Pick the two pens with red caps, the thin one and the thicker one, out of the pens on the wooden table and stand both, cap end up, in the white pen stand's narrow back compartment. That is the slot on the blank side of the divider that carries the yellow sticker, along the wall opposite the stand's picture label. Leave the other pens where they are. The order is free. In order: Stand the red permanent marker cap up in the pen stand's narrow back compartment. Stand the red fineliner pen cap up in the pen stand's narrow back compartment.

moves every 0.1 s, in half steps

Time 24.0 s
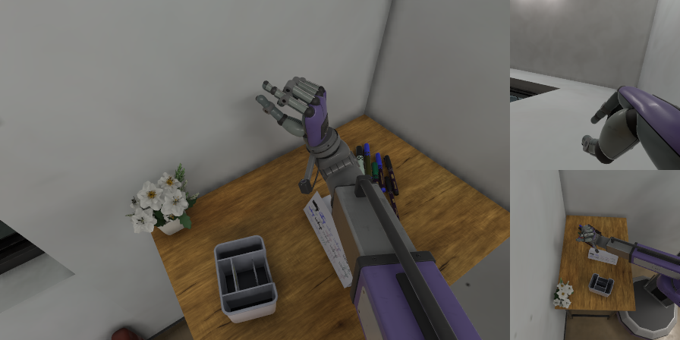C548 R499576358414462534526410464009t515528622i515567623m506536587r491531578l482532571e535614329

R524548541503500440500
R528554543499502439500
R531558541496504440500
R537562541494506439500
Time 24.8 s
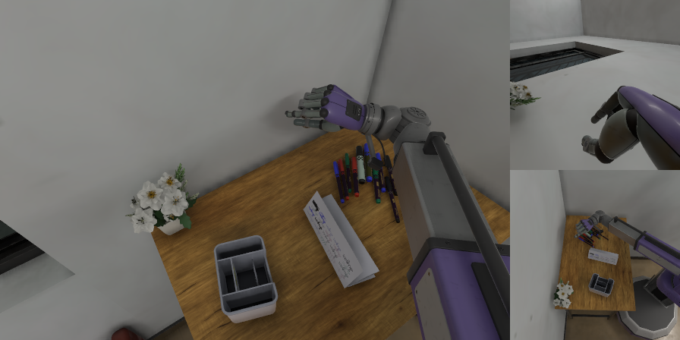C548 R514604376417539539449419472009t515528622i515567623m506536587r491531578l482532571e565604342

R554570536489514442500
R557570533487516443500
R558570527487516443500
R562568524486518445500
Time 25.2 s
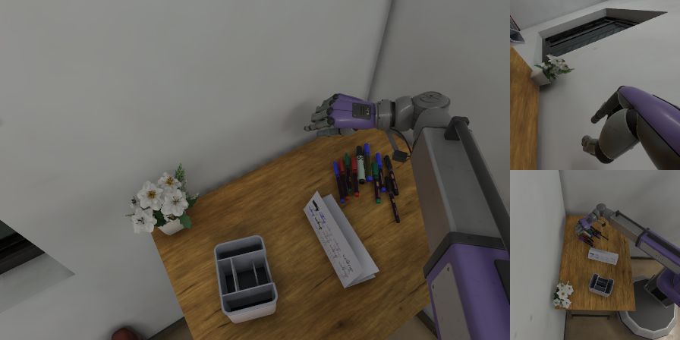C548 R525618382439567542422439483009t515528622i515567623m506536587r491531578l482532571e572598345

R565566521486520445500
R568564518486522445500
R569562514486522445500
R565556508487522448500
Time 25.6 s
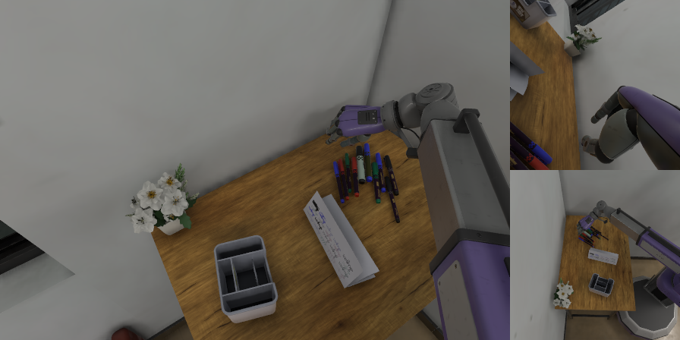C548 R540633386474588540404471500009t515528622i515567623m506536587r491531578l482532571e574594345

R560550503488520452500
R549538497490518459500
R539530496491514468500
R523518495494510479500
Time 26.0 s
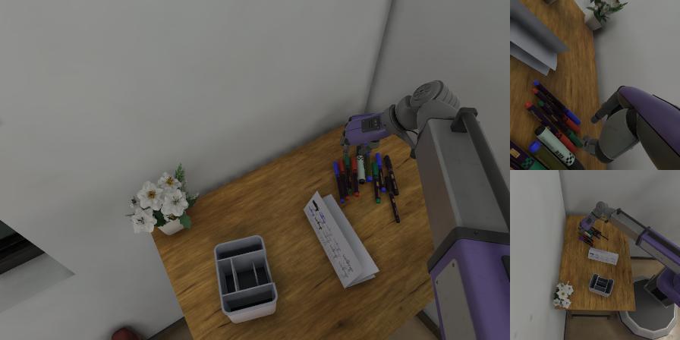C548 R553643386507594534401502515009t515528622i515567623m506536587r491531578l482532571e573593344

R509506497497504491500
hold
hold
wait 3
R497498497
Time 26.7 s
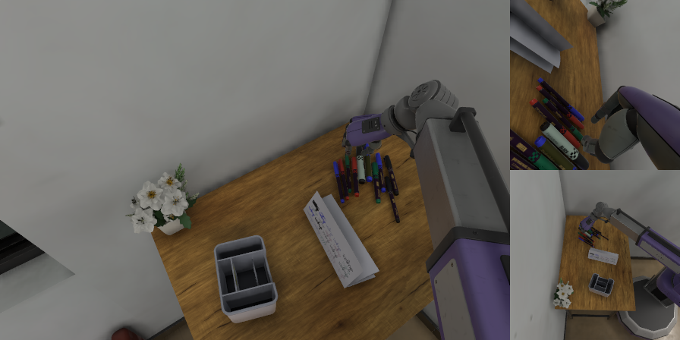C548 R554643386509594533401504515009t515528622i515567623m506536587r491531578l482532571e572593344

hold
hold
hold
R498498499t501510500i504496500
Rt502516498i505485497
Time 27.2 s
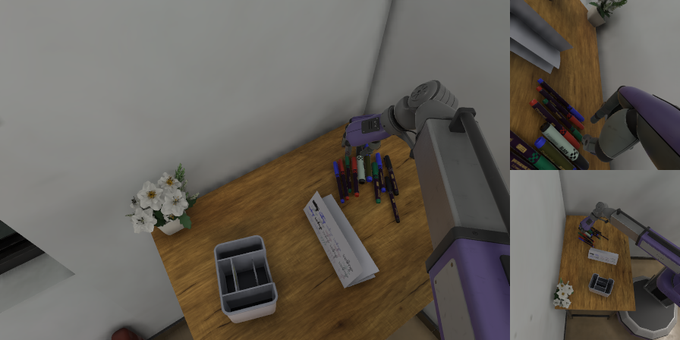C548 R554643386509594533401504515003t516532622i518565623m506536587r491531578l482532571e572593344

hold
hold
hold
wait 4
R502514507500500494500
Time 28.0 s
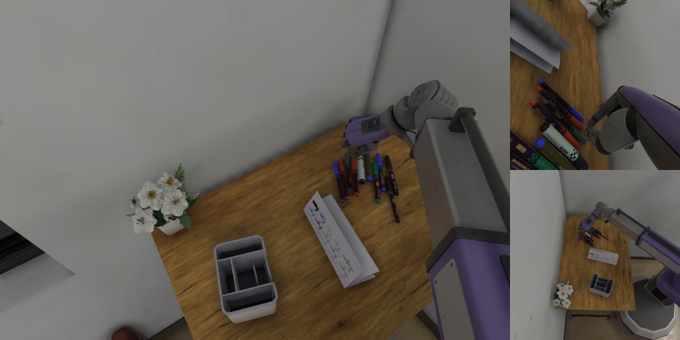C548 R554643386509594533401504515000t517541621i520554620m506536587r491531578l482532571e572593344

R506528514498500487500
R507540517498500480500
R505542512496500480500
R501542504499500485500
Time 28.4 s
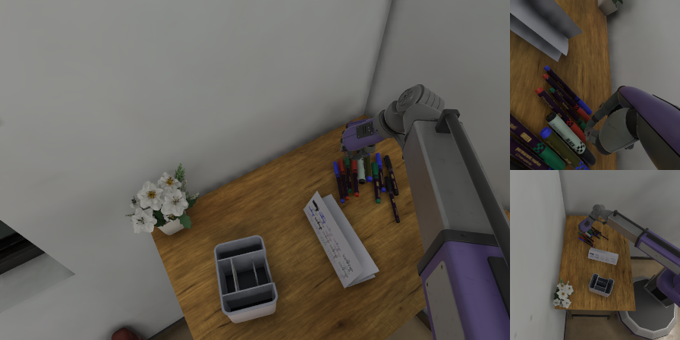C548 R555650389519593531402515515000t517541621i520554620m506536587r491531578l482532571e568597348

R499536502
R499526497
R499516497500500500500
R499508497
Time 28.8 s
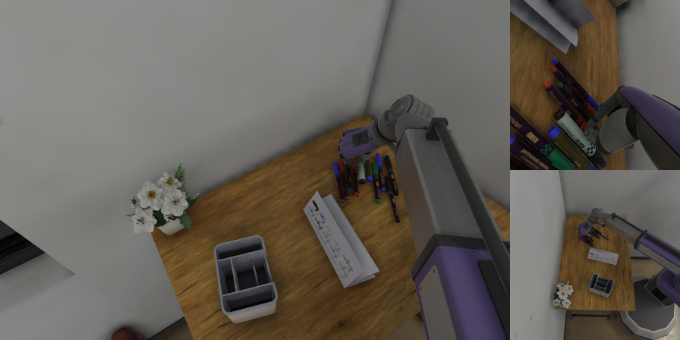C548 R556656389522592531403518515000t517541621i520554620m506536587r491531578l482532571e567602348

hold
Rt500505499i500497499
Rt500507499i501496499
Rt501509498i501497499
R501502498499500502500t498486500i496511502
R501502498500500506500t498483500i495512502
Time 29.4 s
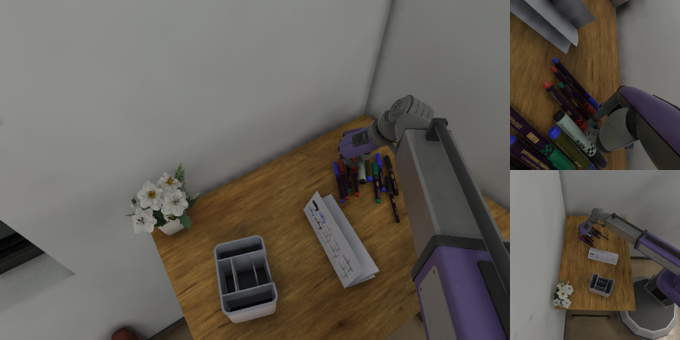C548 R556657389522592531403518515000t516541621i521555621m506537587r491531578l482532571e567602348

R501502498501500509500t498482500i495511502
R501502498503500509500t499489500i497504500
R501504496501500509500t500499500i498501500
R503504497501500511500t500503501i499500500
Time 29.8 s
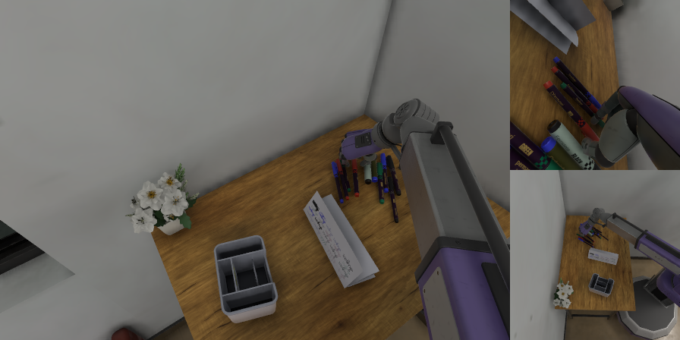C548 R556658389516593532402512515011t514525621i516565622m506536587r491531578l482532571e570604348

R503504497501500511500t501505501
R501506496503500511500
R499504497
hold
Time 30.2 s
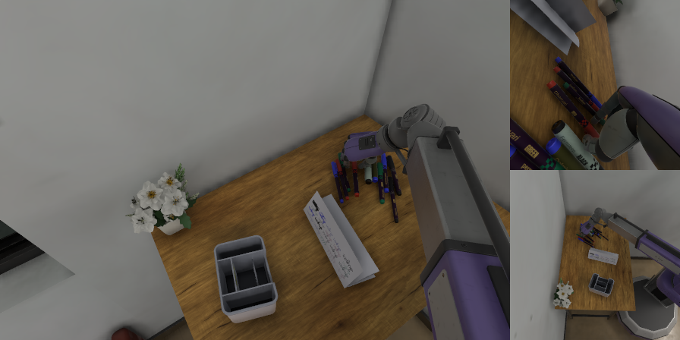C548 R556659389510594533401505515006t515530622i515565623m506536587r491531578l482532571e573606347

hold
Rt500504500
Rt500505500i500498500
Rt500505500
Rt500505500
Rt501505499i501496499
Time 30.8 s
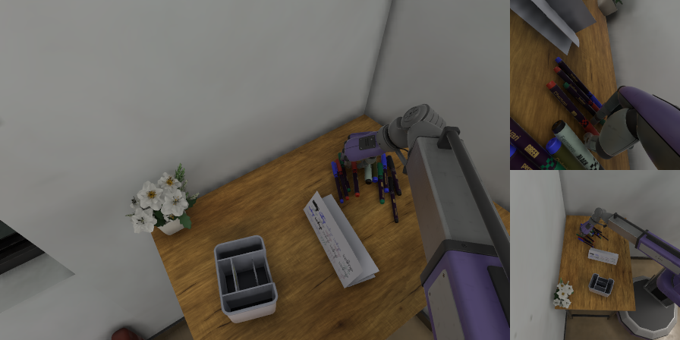C548 R556659389510594533401505515001t514534622i516563622m506536587r491531578l482532571e573606347

Rt501506499i501495499
Rt501505500i500497500
Rt501504498i499501500m500500499r500500499l501500499
Rt502507497i500498500m501498496r500499496l501500497
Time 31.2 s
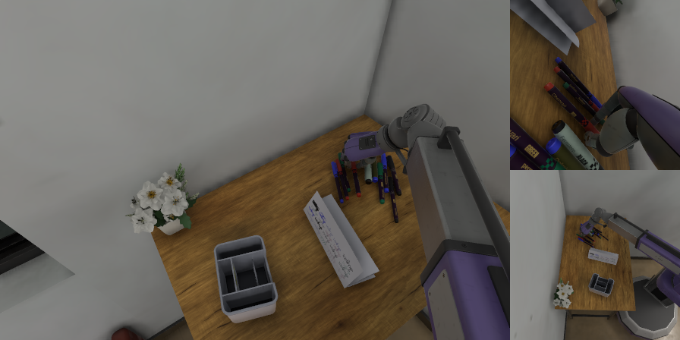C548 R556659389510594533401505515000t514536623i516562622m506536587r491531578l482532571e573606347

Rt502506497l502499496
R500500500t501507498i501493498m501498496r500499496l502499496
Rm500498496r500499496l502499496
Ri501494499m500498496r500499496l501499496
